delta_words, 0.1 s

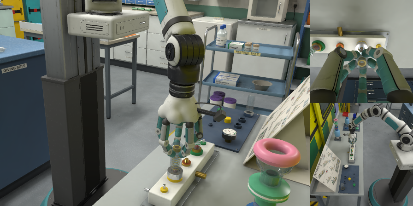R 72 393 665, 0 100 0, -99 0 -14, 23, tips 0 -19 145, 18 -10 146, 15 14 145, -7 18 146, -19 -2 146. Base. Camera 515, 2 38 93, 100 -4 0

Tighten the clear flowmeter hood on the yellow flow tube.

R up 1 near 1 cw 26 close 15t500513493i482514488m484488489r504479489l523496488
